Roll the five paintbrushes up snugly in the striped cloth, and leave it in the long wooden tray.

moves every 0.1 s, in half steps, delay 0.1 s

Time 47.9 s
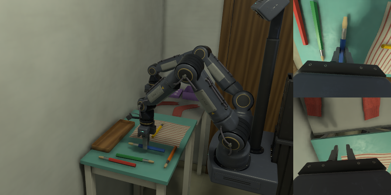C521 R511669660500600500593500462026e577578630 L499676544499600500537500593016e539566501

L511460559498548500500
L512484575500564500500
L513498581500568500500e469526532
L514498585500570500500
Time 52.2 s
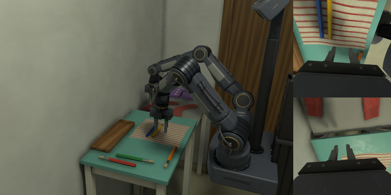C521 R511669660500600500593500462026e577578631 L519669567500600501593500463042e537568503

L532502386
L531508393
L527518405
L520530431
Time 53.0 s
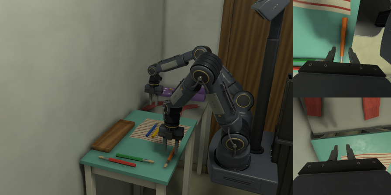C521 R511669660500600500593500462026e577579631 L528676532500600501593500463042e550561483

hold
hold
hold
L500500502
hold
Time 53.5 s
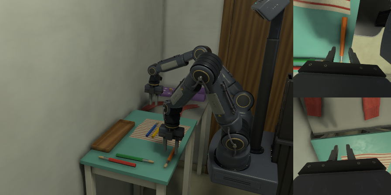C521 R511669660500600500593500462026e577579631 L528676532500600500593500463042e551561483

L502500500
hold
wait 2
L504514497500498500490
L505530495498496502500
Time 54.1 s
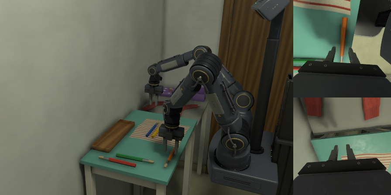C521 R511669660500600500593500462026e577578631 L528677532500600500593500463042e550561483

L503534495
L502530498500498500471
L502516498
L502504500
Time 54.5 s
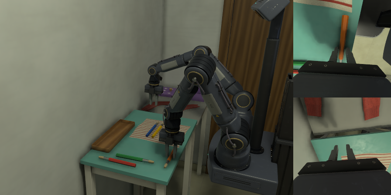C521 R511669660500600500593500462026e577579631 L528683531500600500594500465018e545563486

hold
L502496500
L502468500500500500494
L499438506
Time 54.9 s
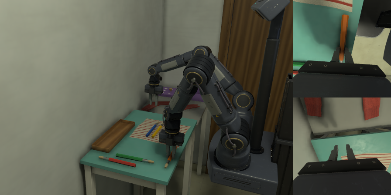C521 R511669660500600500593500462026e577579631 L528683531500600500594500466016e545563486

L488430535
L474440570
L465466596500502500500
L462488611
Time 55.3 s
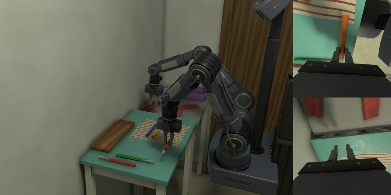C521 R511669660500600500593500462026e577579631 L524670542500600500594500465016e550560485

L459498617500502500500
L458500616
L457500618
L458498616502502502500
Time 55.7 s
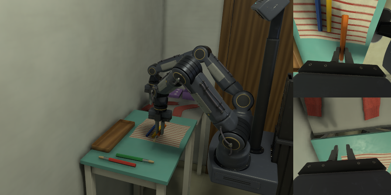C521 R511669660500600500593500462026e577578630 L515669567501600499593499464016e537568502

L458498616
L458500616
L462510605
L464520594500502502500
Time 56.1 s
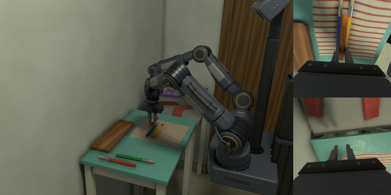C521 R511669660500600500593500462026e577578630 L506669592501600499593499463016e530578521

L474534570
L482542546
L492528522
L497508505
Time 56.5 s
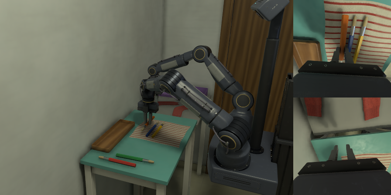C521 R511669660500600500593500462026e577578630 L501677606500600499593499463016e527590537

hold
hold
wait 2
L501498496
hold
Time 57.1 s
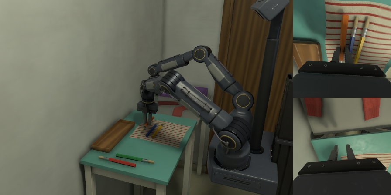C521 R511669660500600500593500462026e577578630 L501677606500600499593500463016e527591538

L501498496
hold
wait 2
L502520500
L504540497502500500500
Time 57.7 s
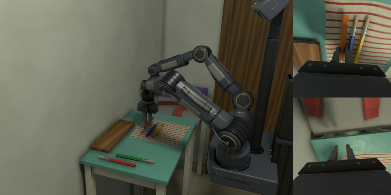C521 R511669660500600500593500462026e577578630 L501677606500600499593500463016e527591537

L513534494
L523512490502500500510
L519500492500500500506e497498492
hold
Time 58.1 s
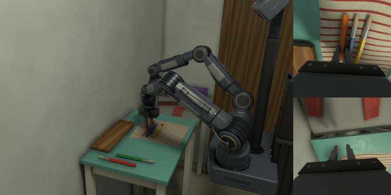C521 R511669660500600500593500462026e577578630 L503683605500600500593500463016e526592537

hold
L502494498
L502470498
L501442496500498500520
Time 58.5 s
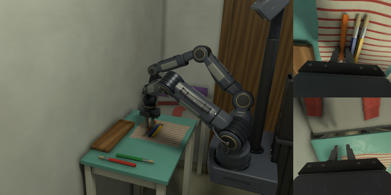C521 R511669660500600500593500462026e577578631 L504683605500600500593500463022e526592536

L496430476500486500500
L491438451500468500500
L483462420500450500500
L479486400500436500500
